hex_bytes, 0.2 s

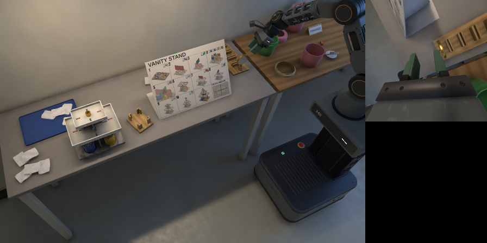R 378 1018 1210, -58 80 -14, -14 7 99, 34. Base. Camera 1219, 1 81 59, 100 -1 0

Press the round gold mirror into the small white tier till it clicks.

84A8DC8B58D786368BA37800800800
